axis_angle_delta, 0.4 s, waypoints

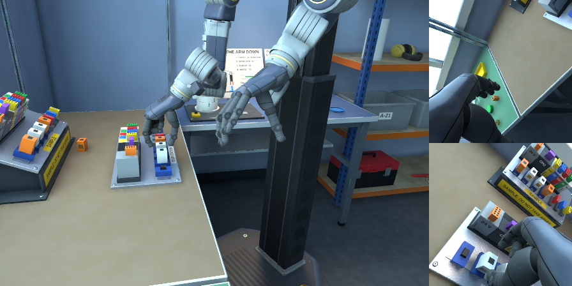R 394 -32 887, 1 0 -100, 93 -36 1, 24, tips 15 19 124, 15 74 125, 7 44 70, -10 41 62, -22 40 55. L 341 280 1004, 15 36 -92, -92 38 0, 96, tips 15 12 123, 21 -106 124, 4 -106 125, -13 -107 122, -28 -104 102. Base. Camera 727 716 1244, -52 -75 -40, -83 56 3

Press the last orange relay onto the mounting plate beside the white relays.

right position: 2.8 -4.4 3.9; rotation: -0.18 0.05 0.98 14.2; gripper: 2.5; thumb: 0.0 0.0 0.0; index: 0.0 0.0 0.0; middle: 0.0 0.0 0.3; ring: 0.0 0.0 0.3; little: 0.0 0.0 0.3
left position: 0.0 0.0 0.0
base: 0.0 0.0 0.0
